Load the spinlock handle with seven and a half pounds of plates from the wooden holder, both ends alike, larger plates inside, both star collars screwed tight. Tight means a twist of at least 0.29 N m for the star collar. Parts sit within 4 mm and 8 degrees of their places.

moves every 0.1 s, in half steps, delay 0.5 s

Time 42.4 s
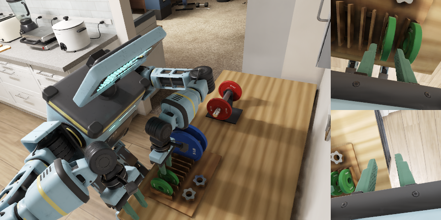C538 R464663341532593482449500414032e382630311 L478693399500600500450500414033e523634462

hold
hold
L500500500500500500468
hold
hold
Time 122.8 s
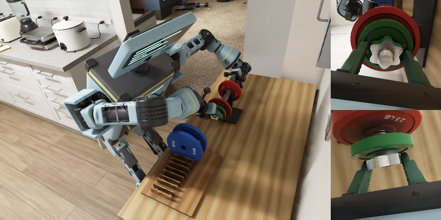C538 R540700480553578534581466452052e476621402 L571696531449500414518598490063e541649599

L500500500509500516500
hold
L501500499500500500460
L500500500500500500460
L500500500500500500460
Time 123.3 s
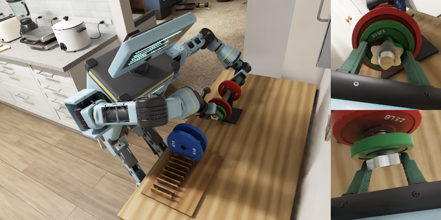C538 R540700480553578535581466452052e476621402 L571695531449500414439571536063e542647598

L503500500500500500490
L501500501496500493490
L501500501477500459490
L503500500456500424500
R503500500e501500501 L503500500447502408500e496508504
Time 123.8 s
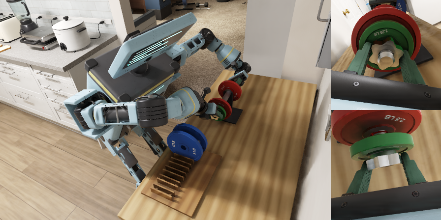C538 R540700480553578534581466452052e476621402 L570695531449500414434564539050e542647598

L503500500446502406500
L501500499445502405500
L501500499445502405500
R503500497e500500500 L501500499445502407500e497510503
L501500499445502407500
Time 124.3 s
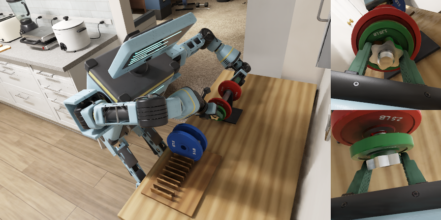C538 R540700480553578534581466453052e476621402 L570695531449500414457587526049e542647598

L501500499445502407500
L501500499445502407500
R504500499 L501500499445502407500e497510500
L501500499446504406500
L501500499446504406500
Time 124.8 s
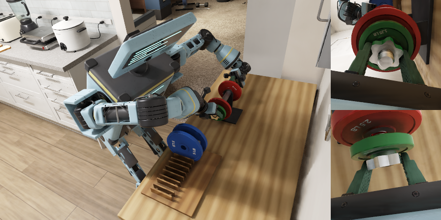C538 R540700481553578534581466452052e476621402 L570695531449501414544586475049e540649599

L501500499446504406500
L501500499450504411500
L501500499455504419515e497512500
R503500497 L500500500473502452500
L500500500491502484500
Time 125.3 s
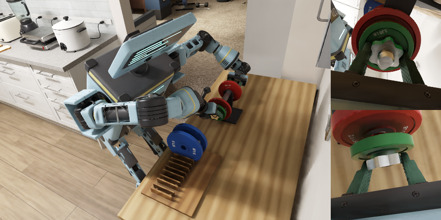C538 R540700481553578534581466452052e476621402 L570695531450500414586500450049e539651600

L500502500500502497500
L500500500505502506500
L500500500525500540500
L500500500544498576500
L500500500553498592500
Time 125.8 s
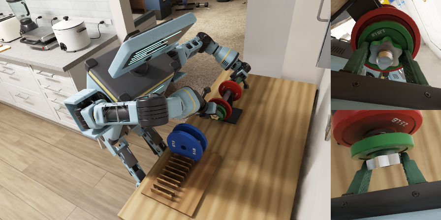C538 R540700481553578534581466452052e476621402 L571695531449499414557425467064e538653601

L500500500555500595500e503494497
L500500500555500595500
L500500500554498594500
L500502500554500594500
L501500499554500594500
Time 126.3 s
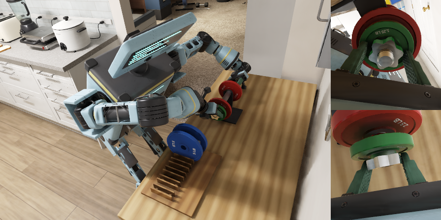C538 R540700481553578534581466452052e476621402 L571695531449500414575450456064e539652600

L501500499555498593500
L500500500555498593500e496498501
L500500500555500595500
L500500500555500595500
L500500500554498594500
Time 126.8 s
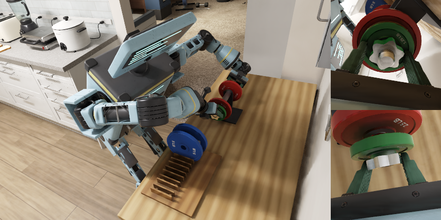C538 R540700481553578534581466452052e476621402 L571695531449500414574550456064e541649599

L500500500554498591500
L500500500550500584500
L500500500543500572500e501500499
L500500500526498544500
hold
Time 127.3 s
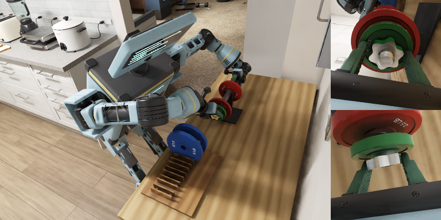C538 R540700481553578534581466452052e476621402 L571695531448500414499600501064e541648598

hold
L501500499500500500460
L500500500500500500460
L500500500499500499460
L500500500499500499460
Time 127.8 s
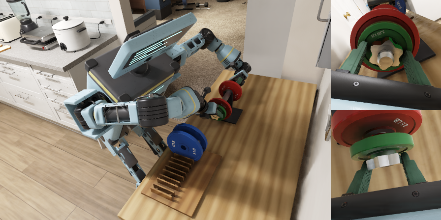C538 R540700481553578534581466452052e476621402 L571695531449500414438569537064e542647598

L501500499500500500490
L501500499500500500490
L503500500500500500490
hold
hold
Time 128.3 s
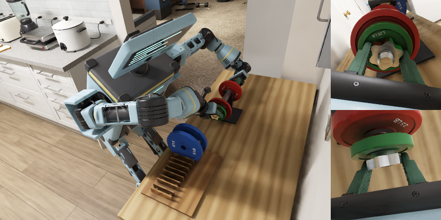C538 R540700481553578534581466452052e476621402 L570695531449500414437568537050e542647598

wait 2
L500500500475500460500
L500500500452502419500
R504500499e500500497 L504500499446502406500e497508503
Re501500501 L504500499446502406500
L503500500445502405500
L500500500445500405500
L501500499443500406500
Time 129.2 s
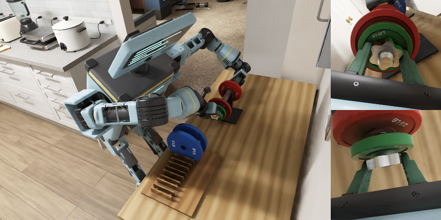C538 R540700481553578534581466452052e476621402 L570695531449500414453584528049e542647598

R503500497 L503500497445502407500
L504500499446502406500e497510500
Re499512490 L501498499445502405500
L501498499445502405500
R503500497 L501498499443502406500
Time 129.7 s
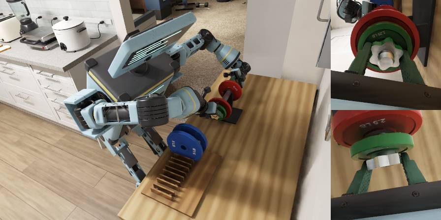C538 R540700481553578534581466452052e477621403 L570695531449500414539589477049e541648599

L501498501445502407500e496512501
L501498501446502409500
R503500497 L501498499451502415500
R503500497 L501498499459502427514e494512502
L501498499476502457500
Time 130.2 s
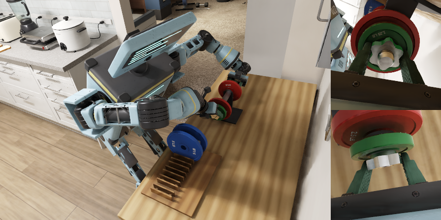C538 R540699481553578534581466452052e477622402 L571696531449500414586506449049e540650600

L500498500492502485500
hold
L500502500505500509500
L500500500524500543500
L500500500544500576500
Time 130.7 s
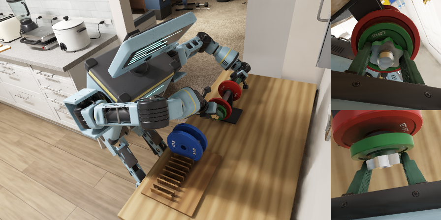C538 R540699481553578535581466452052e477623402 L571695531449500414558425466056e538653601

L500500500554500591500e507492496
L500500500554498594500
L500500500554498594500
L500500500554500594500
L501500499554500594500e503496497
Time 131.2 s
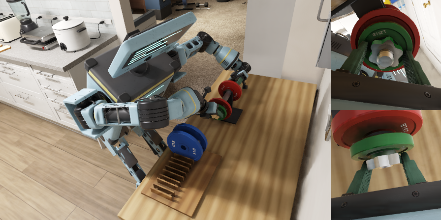C538 R541699481553578535581466452052e477623402 L571695531449500414570442458063e538652600

L500500500555498593500
L500500500555498593500
L500500500555498595500
L500500500554500594500
L500500500554500594500
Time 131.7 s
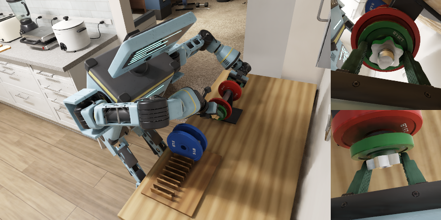C538 R541699481553578535581466452052e477623402 L571695531449500414578541453063e540650599

L501500499555498595500e500500497
L500500500555498593500
L500500500551500588500
L500500500545500578500
L500500500528500547500
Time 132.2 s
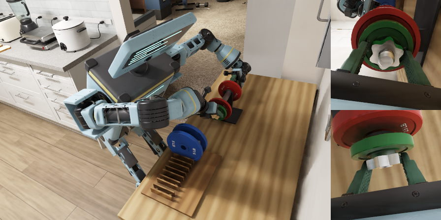C538 R541699481553578535581466452052e477623402 L571695531449500414509599495063e541648598

hold
hold
L501500499500500500460
L501500499500500500460
L500500500500500500460
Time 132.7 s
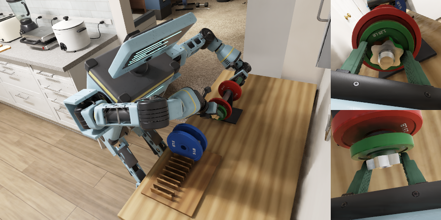C538 R541699481553578535581466452052e477623402 L571695531449500414437568538063e542647598

L500500500499500499460
L500500500495500494490
L500500500475500460490
R501500499e501500501 L501500499456500424490e494506505
L501500499446500409500
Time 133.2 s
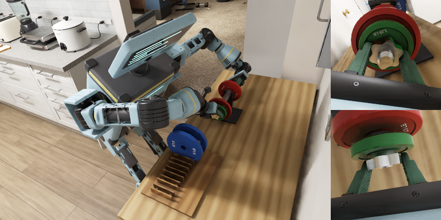C538 R541699481553578535581466452052e477623402 L571695531449500414435566539050e542647598

L501500499446502406500
R503500500 L501500499446502406500
L503500500446502406500
Re500498500 L501500499445502407500e497510503
L501500499445502407500
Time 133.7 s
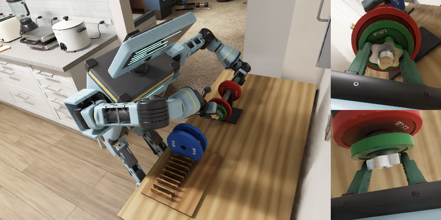C538 R540699481553578534581466452052e477623402 L570695531449500414467592520049e542647598

L501500499445502407500
L501500499445502407500
L501500499445502407500e497508500
R504500499 L501500499446504406500
L501500499446504406500
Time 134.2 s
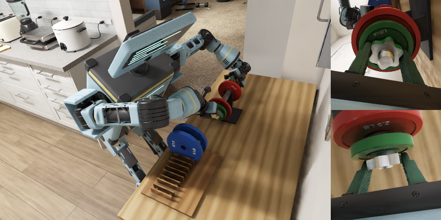C538 R540699482553578534581466452052e477623402 L570695531449501414552580470049e540649599

L501500499447504408500e497512500
L501500499450504413500
L500500500455504422514
L500500500474502453500e494510502
hold
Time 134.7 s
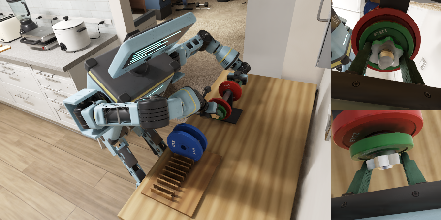C538 R541699482553578534581466452052e477623402 L571695531450500414586487450049e539650600

L500502500500502497500
L500502500504502507500
L500500500523500541500
L500500500545498575500
L500500500554500591500
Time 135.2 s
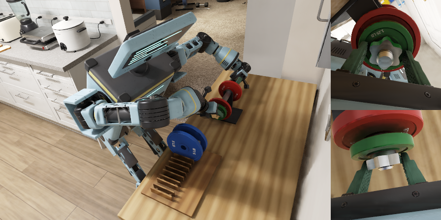C538 R541700482553578535581466452052e477622402 L571695531449500414556424467063e538653601

L500500500554500594500e503492497
L501500499554498594500
L501500499554498594500
L500500500555500595500
L500500500555498595500
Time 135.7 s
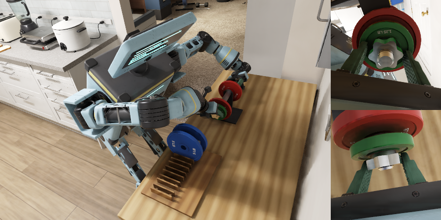C538 R541700482553578535581466452052e477622402 L571695531449500414579460453063e539652600

L500500500555498593500e500498500
L500500500554500594500
L500500500554500594500
L501500499555498595500
L501500499555498593500
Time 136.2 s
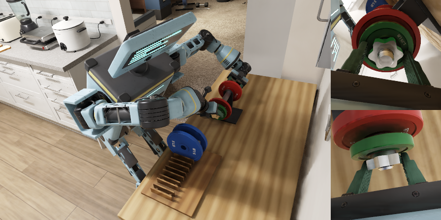C538 R541700482553578535581466452052e477622402 L571695531449500414569559459063e541649599

L500500500554500591500e500500497
L500500500549500585500
L500500500543498572500
L500500500526500544500
L500500500508500515500
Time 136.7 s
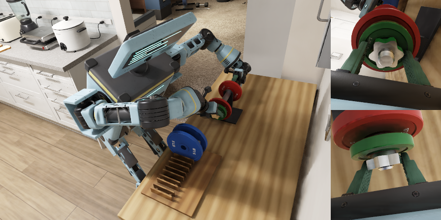C538 R541700482553578535581466452052e477622402 L571695531449500414490599506063e542648598

hold
L500500500500500500460
L500500500500500500460
L500500500500500500460
L501500499500500500490
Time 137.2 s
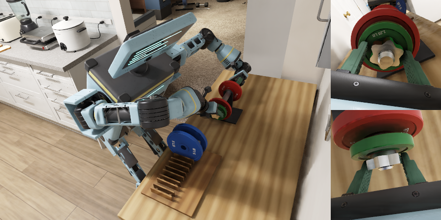C538 R541700482553578535581466452052e477623402 L571695531449500414437568538063e542647598

L501498499499500499490
L501500499499500499490
hold
hold
hold
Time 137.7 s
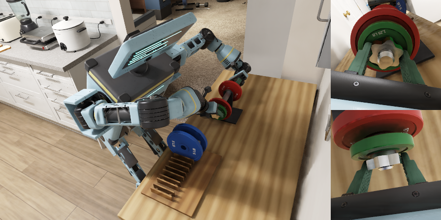C538 R541700482553578535581466452052e477623402 L571695531449500414437568538049e542647598

hold
L501500499477500459500
L501500499454500418500
R504500499e501500501 L503500500445500405500e496508504
L503500500446502406500
L503500500446502406500
L501500499446502406500
L501500499445502405500
R503500497 L501500499445502405500e496510501
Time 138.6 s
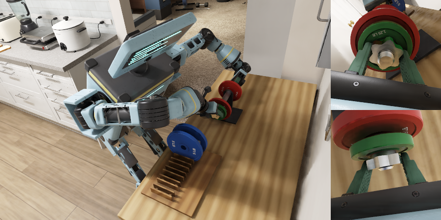C538 R541699482553578535581466452052e477623402 L570695531449500414461589523049e542647598

L501500499445502407500
Re500514492 L501500499445504407500
R503500497 L503500500445504407500e499508499
L503500500446504406500
R501500499 L500500500446504406500
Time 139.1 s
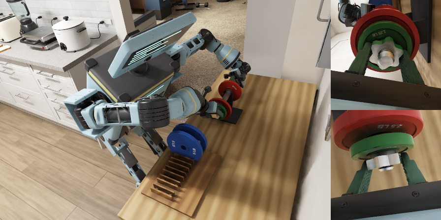C538 R541699482553578535581466452052e477623403 L570695531449501414547584473049e541648599

L501500499447502408500e497512500
L501500499452504416500
R503500497 L503500500459504427514
L500500500476502457500
hold
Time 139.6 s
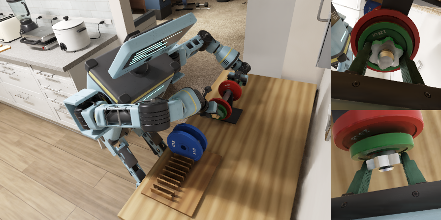C538 R541699482553578535581466452052e477625402 L571695531449500414586495450049e539651600

L500502500501502499500
L500500500505502506500e500502500
L500500500523500541500
L500500500544498576500
L500500500554500591500e501492499
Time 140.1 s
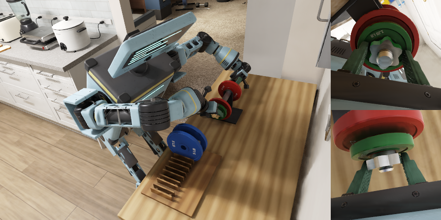C538 R541699483553578534581466452052e477625402 L571695531449500414556424467063e538653600

L500500500554500594500
L500500500554498594500
L500502500555498593500
L501500499554500594500
L501500499555500595500
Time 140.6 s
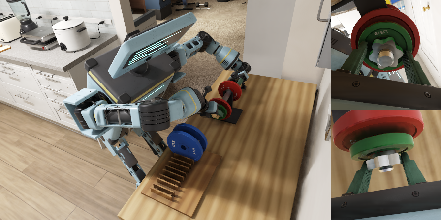C538 R541699482553578535581466452052e477625402 L571695531449500414575451456063e539652600

L500500500555498595500e501496499
L500500500554498594500
L500500500555500593500
L500500500555500593500
L500500500554498594500e499500499
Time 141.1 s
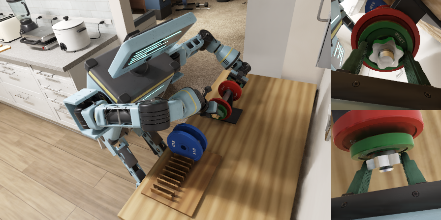C538 R541699482553578534581466452052e477625402 L571695531449500414574550456063e541649599

L500500500553498592500
L500500500550500587500
L500500500544500573500
L500500500526500541500
L500500500509500513500
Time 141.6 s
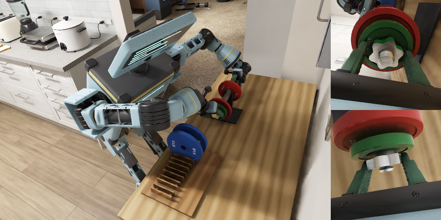C538 R541699482553578535581466452052e477625402 L571695531449500414500600500063e542647598

hold
L500500500500500500460
L500500500499500499460
L500500500499500499460
L500500500500500500490
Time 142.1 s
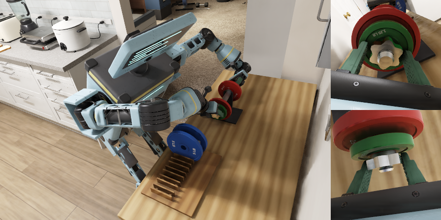C538 R541699482553578535581466452052e477625402 L570695531449500414438569538063e542647598

L500500500495500494490
L500500500475500460490
Re501500501 L501500499456500424500e496508504
L501500499446500409500
R504500499 L501500499446502406500
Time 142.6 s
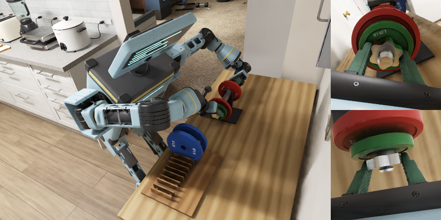C538 R541699482553578535581466452052e477625402 L570695531449500414438568538050e542647598

L503500500446502406500
L503500500445502407500
Re501500501 L501500499445502407500e496510504
L501500499445500407500
L501500499445502407500
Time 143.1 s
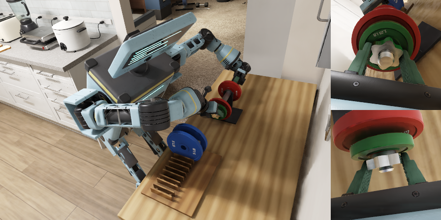C538 R541699483553578535581466452052e477625402 L570695531449500414478597513049e541648599

R503500497 L501498499445502407500
R504500499 L501498499445502407500e497510500
L501498499445502407500
L501498499445502407500
L501498499446502409500e496512501
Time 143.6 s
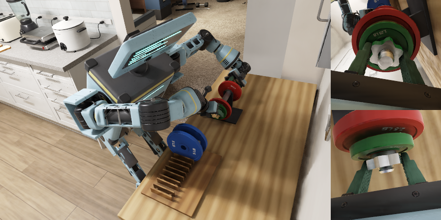C538 R541699483553578535581466452052e477625402 L570696531449501414561571464049e540649599

L501498499451502415500
L500498500459502427514
R503500497 L500498500476502457500
L500500500492502485500
hold
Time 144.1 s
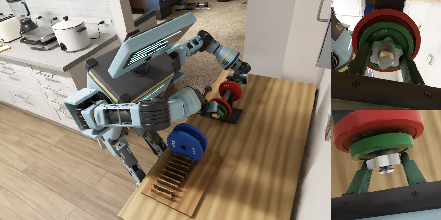C538 R541699483553578535581466452052e478625402 L570696531449500414583475451049e539651600

L500502500505500509500
L500500500524500543500
L500500500544500576500e501494499
L500500500554500591500
L500500500554498594500
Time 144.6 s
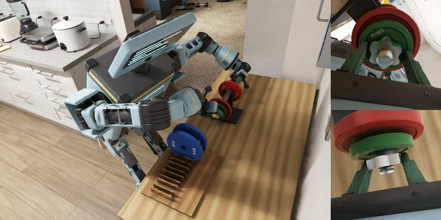C538 R541699483553578535581466452052e478625402 L571695531449500414555423467063e538653601

L500500500554498594500
L501500499554500594500
L501500499554500594500
L500500500555498593500e501498499
L500500500557498594500
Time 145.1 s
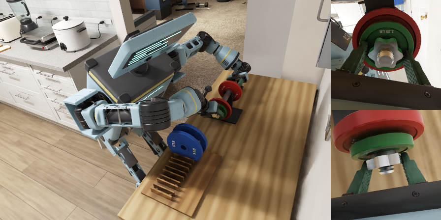C538 R541699483553578535581466452052e478625402 L571695531448500414582470451063e539652600

L500500500554498594500
L500502500554500594500
L500500500554500594500
L500500500555498595500e499500499
L500500500555498593500
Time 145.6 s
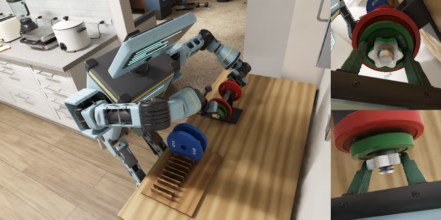C538 R541699483553578535581466452052e478625402 L571695531449500414564567462063e540649599

L500500500550500584500
L500500500543500572500
L501500499526500544500
hold
hold
